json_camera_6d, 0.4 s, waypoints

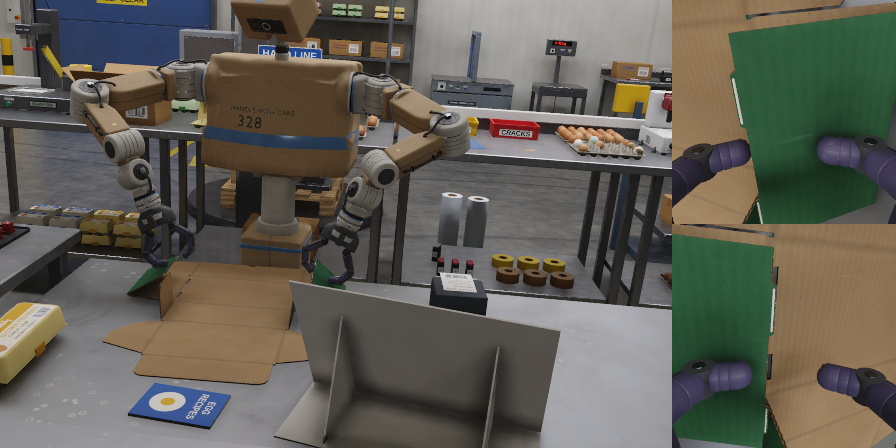R -389 94 1724, 39 90 18, 92 -37 -12, 40, tips 0 -28 129, 0 28 130. L -41 131 1717, -46 86 21, 89 46 5, 40, tips 0 29 130, 0 -28 131. Base. Camera 693, 6 -95 -30
{"right": {"position": [-0.389, 0.094, 1.724], "rotation": [0.044, -0.212, 0.976, 0.920, -0.371, -0.122], "gripper": 0.040, "thumb": [0.000, -0.028, 0.129], "index": [0.000, 0.028, 0.130]}, "left": {"position": [-0.041, 0.131, 1.717], "rotation": [0.054, -0.211, 0.976, 0.887, 0.458, 0.050], "gripper": 0.040, "thumb": [0.000, 0.029, 0.130], "index": [0.000, -0.028, 0.131]}, "base": [0.000, 0.000, 0.000]}

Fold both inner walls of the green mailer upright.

{"right": {"position": [-0.364, 0.138, 1.736], "rotation": [0.048, -0.208, 0.977, 0.965, -0.241, -0.098], "gripper": 0.040, "thumb": [0.000, -0.028, 0.130], "index": [0.000, 0.028, 0.130]}, "left": {"position": [-0.058, 0.161, 1.726], "rotation": [0.046, -0.214, 0.976, 0.928, 0.370, 0.038], "gripper": 0.039, "thumb": [0.000, 0.029, 0.130], "index": [0.000, -0.028, 0.131]}, "base": [0.000, 0.000, 0.000]}
